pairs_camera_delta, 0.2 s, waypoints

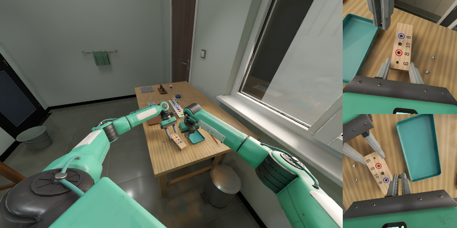R 99 135 722, -3 70 71, 95 -20 25, 9. L 13 150 779, 36 93 -2, -85 32 -43, 45. Camera 598, 0 -81 -59

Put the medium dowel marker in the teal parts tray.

R: position x=+36 y=-9 z=+20 rotation rx=+6.4 ry=+4.1 rz=+5.4 grip=-3 | L: position x=+0 y=+0 z=+0 rotation rx=+0.0 ry=+0.1 rz=-0.2 grip=-10
